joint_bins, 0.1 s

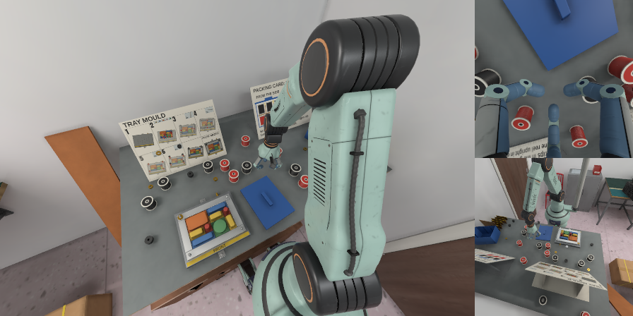R joints 18 23 119 5 32 -59, 383 -130 901, -1 1 -100, 81 59 0, 33, tips 0 -24 132, 21 12 133, -21 12 133. Torso joints 278. Base. Head -25 52. Camera 40 179 1521, 56 -26 -79, -42 -91 0

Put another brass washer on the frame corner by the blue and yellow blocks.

138 133 119 130 131 124 59 128 128 128 128 128 128 128 128 128 128 128 128 128 128 128
